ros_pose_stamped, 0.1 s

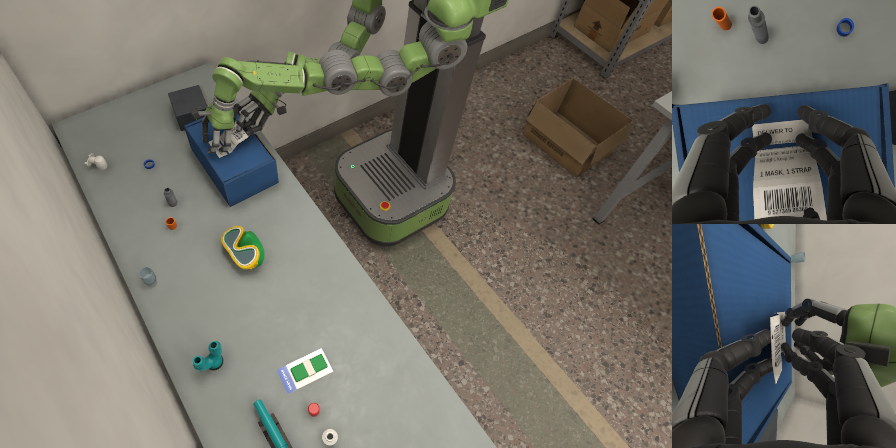R 668 -1 156, 90 18 -40, 40 1 91, 20, tips 18 -19 146, 18 17 146, -18 17 147, -18 -17 145. L 759 0 137, 36 -3 -93, -10 -99 0, 28, tips 18 22 147, 18 -22 147, -18 -22 147, -18 22 147. Base. Camera 1032 1111 1378, -29 -45 -84, -85 53 1
right_pose: {position: {x: 0.6680, y: -0.0012, z: 0.1556}, orientation: {x: 0.553, y: 0.628, z: 0.435, w: 0.333}}
right_gripper: {position: 0.0199}
right_thumb: {thumb_x: 0.0181, thumb_y: -0.0191, thumb_z: 0.1460}
right_index: {index_x: 0.0184, index_y: 0.0168, index_z: 0.1462}
right_middle: {middle_x: -0.0184, middle_y: 0.0167, middle_z: 0.1466}
right_ring: {ring_x: -0.0184, ring_y: -0.0174, ring_z: 0.1455}
left_pose: {position: {x: 0.7590, y: -0.0003, z: 0.1367}, orientation: {x: 0.981, y: -0.050, z: 0.186, w: 0.008}}
left_gripper: {position: 0.0279}
left_thumb: {thumb_x: 0.0183, thumb_y: 0.0217, thumb_z: 0.1467}
left_index: {index_x: 0.0184, index_y: -0.0222, index_z: 0.1465}
left_middle: {middle_x: -0.0184, middle_y: -0.0216, middle_z: 0.1468}
left_ring: {ring_x: -0.0184, ring_y: 0.0221, ring_z: 0.1468}
base: {forward: 0.0000, left: 0.0000, turn_left: 0.000}

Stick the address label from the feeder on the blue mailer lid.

right_pose: {position: {x: 0.6689, y: -0.0011, z: 0.1550}, orientation: {x: 0.554, y: 0.628, z: 0.434, w: 0.333}}
right_gripper: {position: 0.0299}
right_thumb: {thumb_x: 0.0181, thumb_y: -0.0258, thumb_z: 0.1459}
right_index: {index_x: 0.0184, index_y: 0.0198, index_z: 0.1462}
right_middle: {middle_x: -0.0184, middle_y: 0.0196, middle_z: 0.1467}
right_ring: {ring_x: -0.0184, ring_y: -0.0272, ring_z: 0.1465}
left_pose: {position: {x: 0.7584, y: -0.0004, z: 0.1256}, orientation: {x: 0.982, y: -0.049, z: 0.183, w: 0.009}}
left_gripper: {position: 0.0276}
left_thumb: {thumb_x: 0.0183, thumb_y: 0.0214, thumb_z: 0.1461}
left_index: {index_x: 0.0184, index_y: -0.0219, index_z: 0.1464}
left_middle: {middle_x: -0.0184, middle_y: -0.0214, middle_z: 0.1480}
left_ring: {ring_x: -0.0184, ring_y: 0.0223, ring_z: 0.1469}
